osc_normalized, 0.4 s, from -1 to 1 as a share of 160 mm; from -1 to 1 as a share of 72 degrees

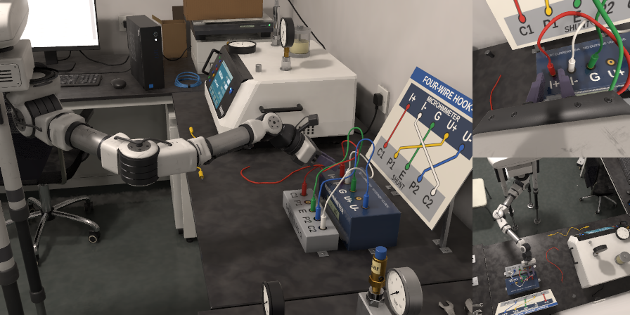R 1001 -163 140, 83 -6 -55, -7 -100 1, 27. Camera 418 -1430 804, 22 88 -42, 97 -24 -1

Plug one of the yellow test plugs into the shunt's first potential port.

[-0.514, 0.061, 0.328, -0.004, 0.002, -0.001, 0.51]
